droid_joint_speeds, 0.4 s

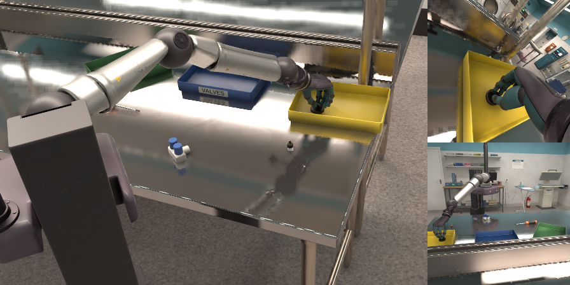R joints 60 89 -38 37 74 17 -36, 322 -755 953, 5 -19 -98, 28 -94 19, 5, tips 16 35 124, 22 56 126, 4 55 126, -12 51 122, -28 51 109. Torso joints 876. Camera -879 -63 1848, 77 -22 -60, -34 -94 -10

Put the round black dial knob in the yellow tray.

[0.00, 0.00, 0.00, 0.00, 0.00, 0.00, 0.00, 0.61, -0.002, -0.041, 0.001, 0.000, 0.045, 0.000, 0.000, 0.038, 0.001, 0.000, 0.051, 0.000, 0.000, 0.052, 0.000, 0.000]
